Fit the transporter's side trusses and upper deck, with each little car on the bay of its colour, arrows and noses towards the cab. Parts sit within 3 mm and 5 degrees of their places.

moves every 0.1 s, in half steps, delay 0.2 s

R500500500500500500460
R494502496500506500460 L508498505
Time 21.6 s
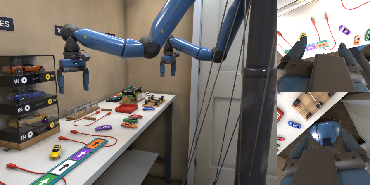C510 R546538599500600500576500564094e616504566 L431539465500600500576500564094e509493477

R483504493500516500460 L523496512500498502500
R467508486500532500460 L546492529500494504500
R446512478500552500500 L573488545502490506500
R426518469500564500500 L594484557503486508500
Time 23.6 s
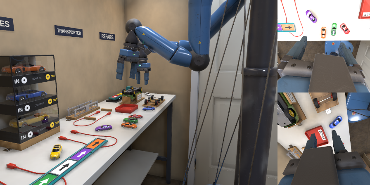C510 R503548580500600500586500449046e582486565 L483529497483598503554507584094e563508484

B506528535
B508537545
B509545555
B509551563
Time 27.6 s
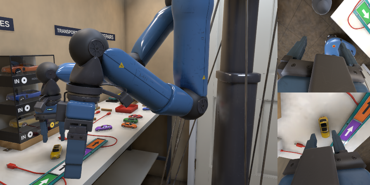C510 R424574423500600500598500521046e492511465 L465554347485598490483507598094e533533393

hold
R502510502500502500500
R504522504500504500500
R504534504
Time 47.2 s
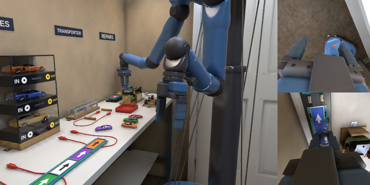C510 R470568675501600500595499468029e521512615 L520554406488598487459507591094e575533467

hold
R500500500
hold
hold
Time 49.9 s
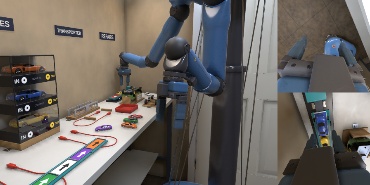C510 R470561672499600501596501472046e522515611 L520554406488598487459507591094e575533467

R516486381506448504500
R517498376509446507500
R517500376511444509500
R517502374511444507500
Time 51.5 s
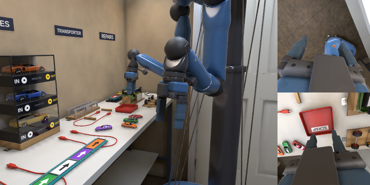C510 R486563568492600501529501596046e565533570 L520555406488598487459507591094e575533467

R521534376500446494500
R518528384500452498500
R517522399498460498500
R511516427498472498500
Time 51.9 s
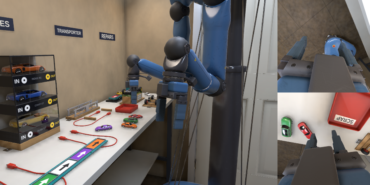C510 R491571541500600501488499599046e563533572 L520555406488598487459507591094e575533467

R507510455498482500500
R503504480
hold
hold
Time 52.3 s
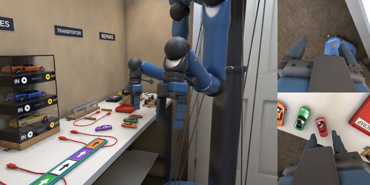C510 R493574528500600501470499595046e559533570 L520555406488598487459507591094e575533467

R500512498500496500500
R500526498500492500500
R502536498
R500540500500496500500
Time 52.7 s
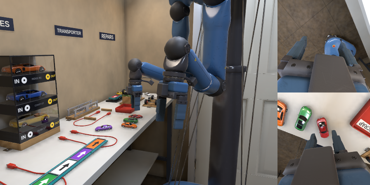C510 R493576527500600500467500594046e559533570 L520555406488598487459507591094e575533467

R500534500
R500526500
R502518500
R500510500
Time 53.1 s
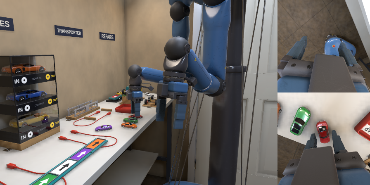C510 R493584527500600501465500594046e560533571 L520555406488598487459507591094e575533467

R500504500
hold
R500500500498498500478
hold
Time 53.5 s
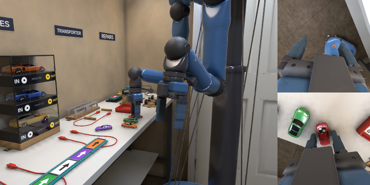C510 R493585527500600500465500594046e560533571 L520555406488598487459507591094e575533467

R500500500500500500500
hold
hold
hold
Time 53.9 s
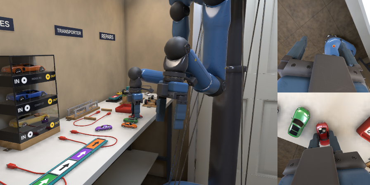C510 R493585527500600500465500594031e560533571 L520555406488598487459507591094e575533467

R500500500500500500492
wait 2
R500488502
R498472506
R493448521500498500500
R487428539500494500500
R476416562498490506500
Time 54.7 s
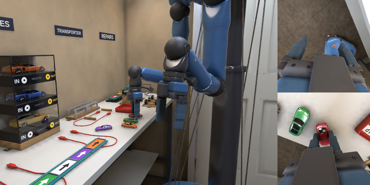C510 R493583528500600500465500594031e560533571 L520555406488598487459507591094e575533467

R466412581497488514500
R461416595497484520500
R459426601500480524500
R459448605506478522500
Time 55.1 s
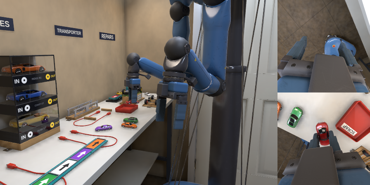C510 R488565540495600497459500591031e561533571 L520555406488598487459507591094e575533467

R459470605511476513500
R459486605515474507500
R459498607516474503500
R461502607514472499500
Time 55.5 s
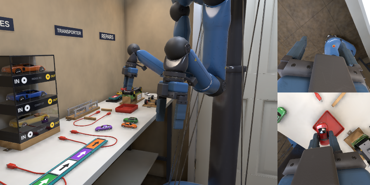C510 R478553566481598498442491581031e559533570 L520554406488598487459507591094e575533467

R461500607514472497500
R461500607514472497500
R463502607512474495500
R463504607510474493500
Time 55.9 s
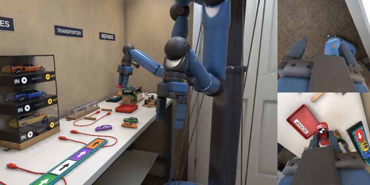C510 R471553586481598503428484568031e551533571 L520555406488598487459507591094e575533467

R463508605507474489500
R465520603501476484500
R467534603497478480500
R469548598495482480500
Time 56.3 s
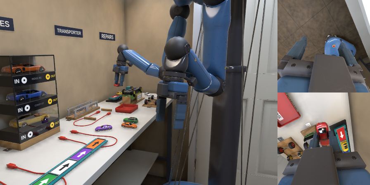C510 R463554609486599505416485551031e538531578 L520555406488598487459507591094e575533467

R470556588495486486500
R477550570497490492500
R483540549500492498500
R490528527
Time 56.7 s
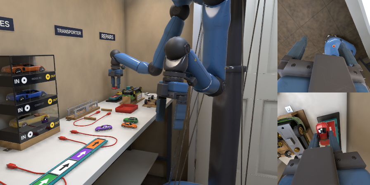C510 R456563630499600500408499539031e523524590 L520555406488598487459507591094e575533467

R497518508
R500508502
hold
hold
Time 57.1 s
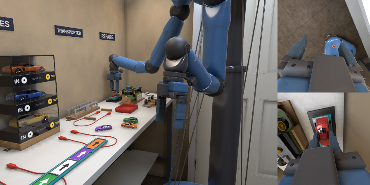C510 R454570637500600500407500536031e520522594 L520554406488598487459507591094e575533467

R500512500
R500524498
R500528498
R500528500
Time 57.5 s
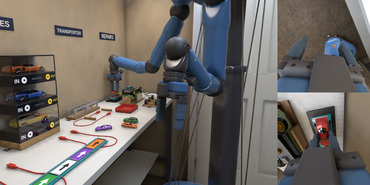C510 R454571637500600500407500536031e520522594 L520555406488598487459507591094e575533467

R500522500
R500512500
R500504500
hold
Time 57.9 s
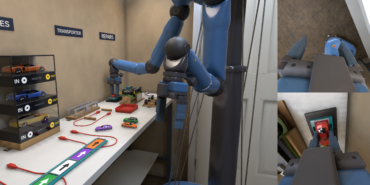C510 R454577637500600500407500536031e521522594 L520555406488598487459507591094e575533467

hold
R500502500500500500515
hold
hold
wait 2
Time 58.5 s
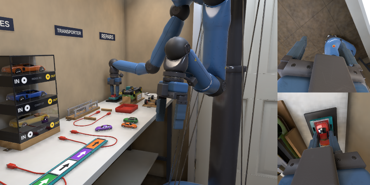C510 R454578637500600500407500536031e521522594 L520555406488598487459507591094e575533467

hold
hold
hold
R500482496
R497466490
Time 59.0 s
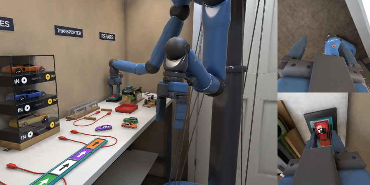C510 R454578637500600500407500536046e521522594 L520555406488598487459507591094e575533467

R490448471
R484440447
R476454419
R471478396500500500476
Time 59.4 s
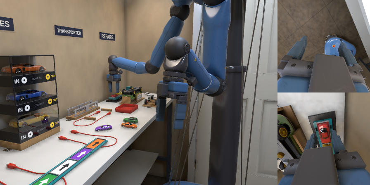C510 R452570632500600500407500536046e521522593 L520554406488598487459507591094e575533467

R468492384
R466498382
R466500382
R468500382
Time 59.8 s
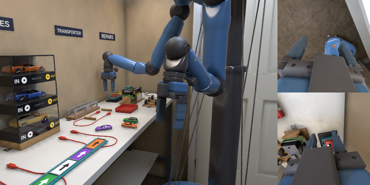C510 R445565606500600501407500536031e519524582 L520555406488598487459507591094e575533466

R468500382
R466500384
R468500394
R473500408
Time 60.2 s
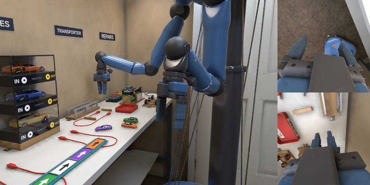C510 R438565583500600501407500536022e517523575 L520554406488598487459507591094e575533467

R481498435
R489498463
R495500484
R498500496
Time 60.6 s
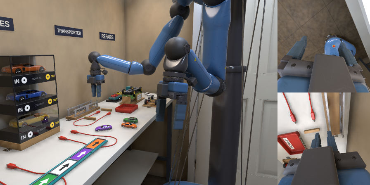C510 R433565565500600500407500536022e512521569 L520555406488598487459507591094e575533467

hold
hold
R491500489
R480500473
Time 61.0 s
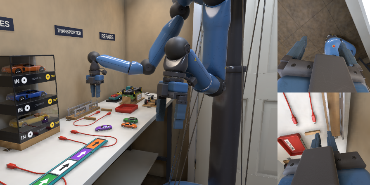C510 R433565564500600500407500536022e512521568 L520555406488598487459507591094e575533467

R463502455
R450508443
R456524451
R474540468500500500500
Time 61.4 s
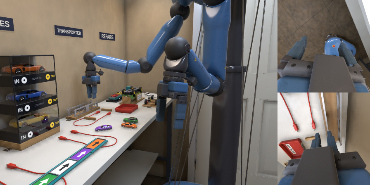C510 R427566557500600500407500536022e507518565 L520554406488598487459507591094e575533467

R489542485
R498534496
R500522502
R500512502
